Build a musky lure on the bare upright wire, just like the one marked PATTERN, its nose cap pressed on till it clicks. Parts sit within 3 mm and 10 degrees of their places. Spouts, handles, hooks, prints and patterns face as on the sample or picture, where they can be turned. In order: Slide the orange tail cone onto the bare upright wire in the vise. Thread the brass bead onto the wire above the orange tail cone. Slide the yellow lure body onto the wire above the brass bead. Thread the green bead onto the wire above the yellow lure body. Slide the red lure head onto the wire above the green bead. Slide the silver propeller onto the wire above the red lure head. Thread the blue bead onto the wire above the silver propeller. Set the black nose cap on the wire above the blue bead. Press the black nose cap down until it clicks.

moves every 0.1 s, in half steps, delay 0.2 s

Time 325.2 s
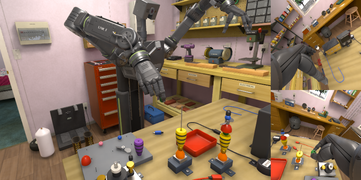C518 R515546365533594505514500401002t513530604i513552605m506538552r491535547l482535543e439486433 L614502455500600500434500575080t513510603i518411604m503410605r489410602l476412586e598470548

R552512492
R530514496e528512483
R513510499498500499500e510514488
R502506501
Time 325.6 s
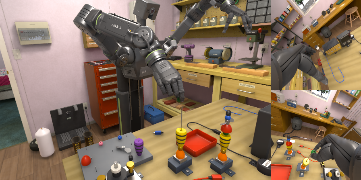C518 R526547362534594505515500401002t513530604i513552605m506538552r491535547l482535543e450485429 L614502455500600500434500575080t513510603i518411604m503410605r489410602l476412586e598470548

hold
hold
hold
R499504504
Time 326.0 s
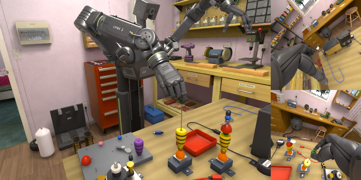C518 R527548362534594505515500401002t513530604i513552605m506538552r491535547l482535543e450486428 L614502455500600500434500575080t513510603i518411604m503410605r489410602l476412586e598470548

R498510506
R498518506
R499526504
R499546504
R499566502t500511496r500501500
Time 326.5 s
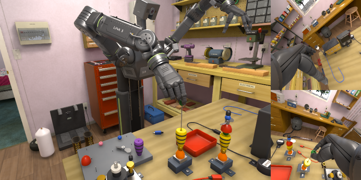C518 R527550362534594505515500401002t513530604i513552605m506538552r491535547l482535543e450486428 L614502455500600500434500575080t513510603i518411604m503410605r489410602l476412586e598470548

R499584504
R499592504e514538473
R499580504e509540474
R499558504
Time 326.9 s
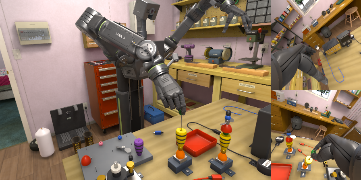C518 R527558362534594505515500401002t512530604i513552605m506538552r492536547l482535543e453488426 L614502455500600500434500575080t513510603i518411604m503410605r489410602l476412586e598470548

R499532502
hold
hold
hold
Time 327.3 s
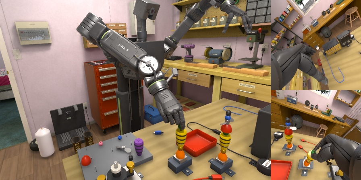C518 R527570362534594505515500401002t512530604i513552605m506538552r492536547l482535543e454493423 L614502455500600500434500575080t513510603i518411604m503410605r489410602l476412586e598470548

R499498504
hold
Rt501508497i501491497
R499500502t500503499i500497499
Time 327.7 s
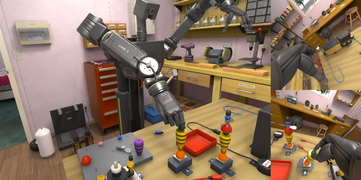C518 R527570362534594505515500401002t512530604i513552605m506538552r492536547l482535543e454494423 L614502455500600500434500575080t513510603i518411604m503410605r489410602l476412586e598470548

Rt500499500i500501500
Rt500499500i500501500
R499496504t500498500i500502500
Rt500498500i500502500
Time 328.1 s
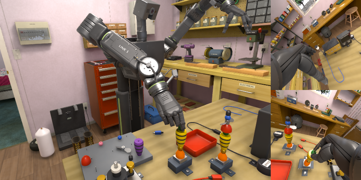C518 R527570362534594505515500401004t512528604i513553605m506538552r492536547l482535543e454494423 L614502455500600500434500575080t513510603i518411604m503410605r489410602l476412586e598470548

R497494503t500493500i500506500m500500502r500499501l500500501
R485488500t501488500i500511500m500499505
R467482499t501486500i500512500m500498506r500498505l500498504
R440482498i500508500m500499506r500499504l500499503
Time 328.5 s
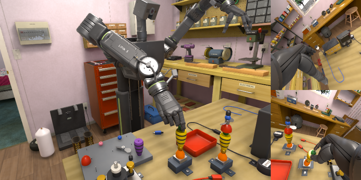C518 R526570362534594505515500401011t512524604i513557605m506537553r492536547l482535543e454494423 L614502455500600500434500575080t513510603i518411604m503410605r489410602l476412586e598470548

R415488499i500503500m500500505l501499505
R391504503r500500504l501499503
R378518507m500501502e398538530
R369530509r500499502l500500501e396544537
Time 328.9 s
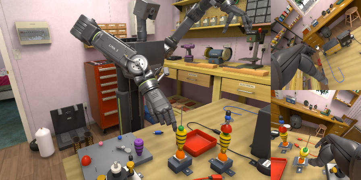C518 R517568361534594505515500401027t513512604i513567605m506536561r492534552l482533548e446494425 L614502455500600500434500575080t513510603i518411604m503410605r489410602l476412586e598470548

R368534511m500500501r500500502l500500501e401546541
R368538513r500500501e412538546
R370538513e431518547
R368538513
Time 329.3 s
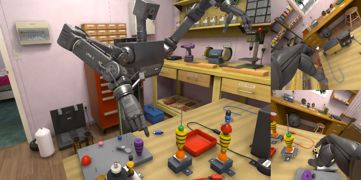C518 R497572362534594505515499401027t513512604i513567605m506537562r492534555l482533549e429500430 L614502455500600500434500575080t513510603i518411604m503410605r489410602l476412586e598470548

R366536510
R362534509
R360532509
R360534509
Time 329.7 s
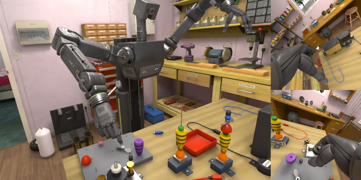C518 R476578363534594505516500401027t513512604i513567605m506536562r492534555l482533550e419503438 L614502455500600500434500575080t513510603i518411604m503410605r489410602l476412586e598470548

R364536510
R379542510
R396546508
R428546507
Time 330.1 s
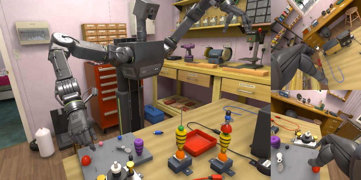C518 R455584364534594505515500401027t513512604i513567605m506536562r492534555l482533550e410508445 L614502455500600500434500575080t513510603i518411604m503410605r489410602l476412586e598470548

R457542507
R480528505
hold
R495504503
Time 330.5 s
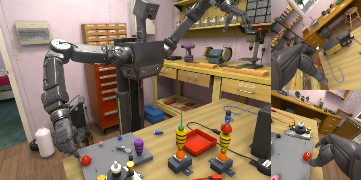C518 R444591365534594505515500401027t513512604i513567605m506536562r492534555l482533550e406514448 L614502455500600500434500575080t513510603i518411604m503410605r489410602l476412586e598470548

hold
R499498502
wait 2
R513508504
R524518505
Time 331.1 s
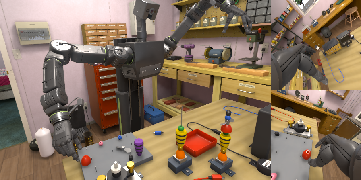C518 R443592365534594505515500401027t513512604i513567605m506536562r492534555l482533550e406515448 L614502455500600500434500575080t513510603i518411604m503410605r489410602l476412586e598470548

R528528506
R524534505
R515532504
R509528505
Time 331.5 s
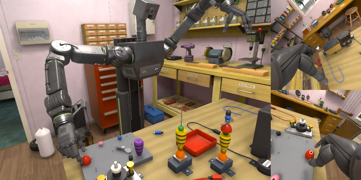C518 R446595365534594505515500401027t513512604i513567605m506536562r492534555l482533550e407516447 L614502455500600500434500575080t513510603i518411604m503410605r489410602l476412586e598470548

R503518503
hold
hold
hold
